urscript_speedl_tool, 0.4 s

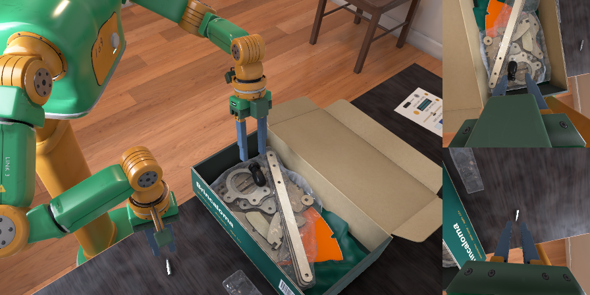R -108 684 331, 5 100 -8, -95 2 -30, 19. L 75 643 541, 9 94 -34, -85 -10 -52, 38. Camera 757, 0 76 65, 100 -1 0

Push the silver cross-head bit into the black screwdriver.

speedl(in_tool([-0.015, 0.010, 0.013, -0.05, -0.05, 0.08]), a=5) # right
rq_move(195) # right
speedl(in_tool([0.003, -0.002, 0.022, 0.17, 0.04, 0.28]), a=5) # left
rq_move(133) # left
